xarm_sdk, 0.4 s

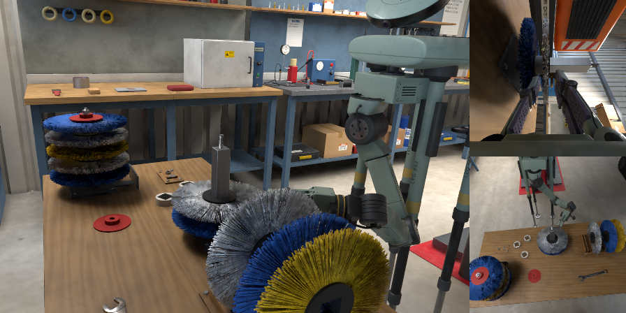R 667 231 106, 90 -43 0, 0 0 100, 28. Base. Camera 1053 1009 502, -32 -90 -31, -95 32 4
arm.set_servo_cartesian([666.6, 230.5, 106.4, 90.1, 0.0, 64.2])
arm.set_gripper_position(198)
base.move(0.0, 0.0, 0.0)

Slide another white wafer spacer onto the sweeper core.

arm.set_servo_cartesian([640.3, 243.6, 141.6, 90.2, 0.0, 64.0])
